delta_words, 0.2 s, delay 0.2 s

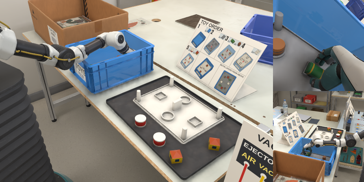R -39 710 1240, -4 100 0, 82 4 57, 42, tips 15 18 124, 24 76 126, 6 75 125, -10 42 60, -22 40 54. Base. Camera 746, 0 58 82, 100 1 0

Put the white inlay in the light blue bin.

R left 1 up 28 away 1 close 1t500501500i500500500m500500500r500498505l501500505 B500500500
